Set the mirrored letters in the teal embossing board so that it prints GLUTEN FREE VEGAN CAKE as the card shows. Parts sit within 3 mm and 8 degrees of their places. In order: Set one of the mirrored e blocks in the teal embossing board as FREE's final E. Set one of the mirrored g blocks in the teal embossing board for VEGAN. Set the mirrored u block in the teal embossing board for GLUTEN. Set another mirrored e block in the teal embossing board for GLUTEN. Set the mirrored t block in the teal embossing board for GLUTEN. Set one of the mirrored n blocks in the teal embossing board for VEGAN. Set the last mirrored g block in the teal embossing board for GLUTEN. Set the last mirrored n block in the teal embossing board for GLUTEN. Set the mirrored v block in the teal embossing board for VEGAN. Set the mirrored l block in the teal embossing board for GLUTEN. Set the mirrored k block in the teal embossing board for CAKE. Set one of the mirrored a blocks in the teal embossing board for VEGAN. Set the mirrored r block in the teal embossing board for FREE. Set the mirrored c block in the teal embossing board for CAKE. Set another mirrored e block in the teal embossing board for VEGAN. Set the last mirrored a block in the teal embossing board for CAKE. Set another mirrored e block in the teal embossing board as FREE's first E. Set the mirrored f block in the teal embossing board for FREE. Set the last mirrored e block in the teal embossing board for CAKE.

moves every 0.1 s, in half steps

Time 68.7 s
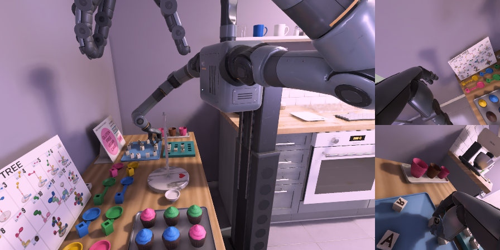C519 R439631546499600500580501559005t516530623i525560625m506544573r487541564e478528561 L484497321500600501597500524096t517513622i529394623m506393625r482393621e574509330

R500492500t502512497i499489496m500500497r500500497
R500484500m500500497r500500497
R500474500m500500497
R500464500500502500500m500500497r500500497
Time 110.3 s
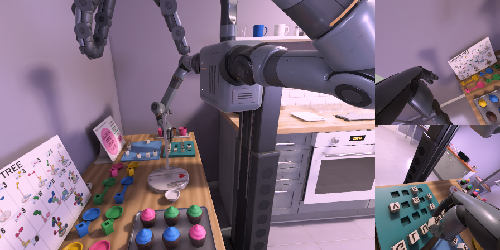C519 R465620532499600500556500417006t516529623i525560625m506545564r486542557e496504574 L484497321500600501597500524096t517513622i529394623m506393625r482393621e574509330

R570500477500432500500
R570500477500432500500
R569500479501434498500
R560502481501444498500
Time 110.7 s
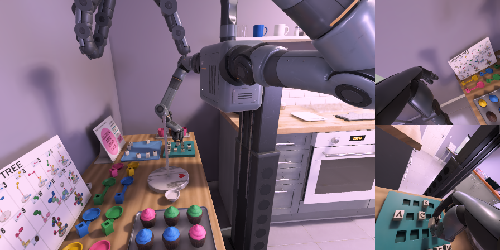C519 R480620528499600500588501453006t516529623i525560625m506545564r486542557e495505574 L484497321500600501597500524096t517513622i529394623m506393625r482393621e574509330

R545506484500456500500
R530512491500470500500
R516518493501484498500
R506524496501494498500t504511498
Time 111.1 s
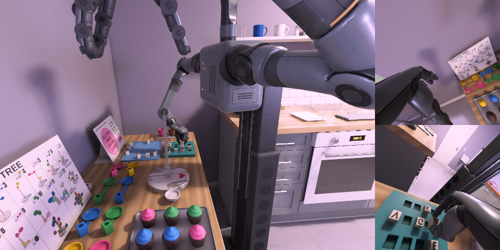C519 R485622526499600500596501471006t516529623i525560625m506545564r486542557e494508573 L484497320500600501597500524096t517513622i529394623m506393625r482393621e574509330

R503526499500498500500
R502518501
R500506500
hold
hold
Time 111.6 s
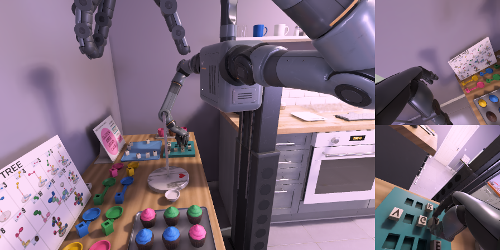C519 R485626526499600500596501471006t517529624i525560625m506545564r486542557e493511573 L484497321500600501597500524096t517513622i529394623m506393625r482393621e574509330

hold
hold
R500504500500494500500
R503508499500490500500
R503510499500492500500
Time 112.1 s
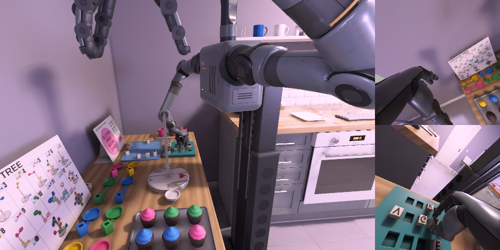C519 R485626525499600499597501474006t517529624i525560625m506545564r486542557e493513573 L484497321500600501597500524096t517513622i529394623m506393625r482393621e574509330

R503510499
R501510498
R500510500
hold
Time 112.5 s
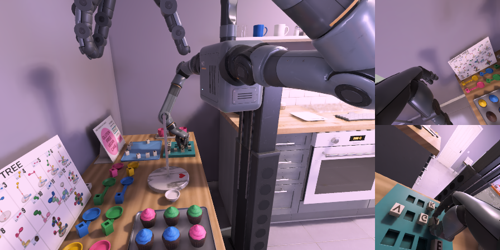C519 R485629525499600500597501476006t517529624i525559625m506545564r486542557e492515572 L484497321500600501597500524096t517513622i529394623m506393625r482393621e574509330

R502502501t502512496i499489496
hold
hold
R500500500t502509498i499492497
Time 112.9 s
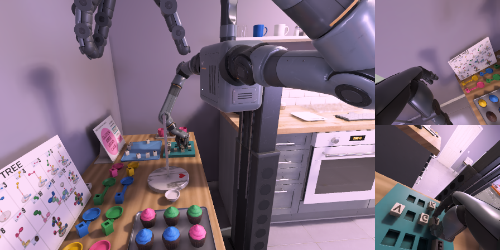C519 R486629525499600500597501476006t517529623i525559625m506545564r486542557e492515572 L484497321500600501597500524096t517513622i529394623m506393625r482393621e574509330

R500502500t501503500i500497499
Rt500499500i500501500
R500502500t500499500i500501500
Rt500498500i500502500
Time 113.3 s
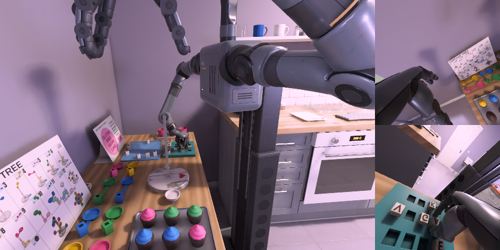C519 R486629525499600500597501476008t517528623i525561625m506545564r486542557e492515572 L484497321500600501597500524096t517513622i529394623m506393625r482393621e574509330

R500500500t500498500i500502500
R500496500t501494500i501507500m500500502r500499501
R500492500t500495500i500507500m500499505r500499505
R500486500t500498500m500500506r500498506
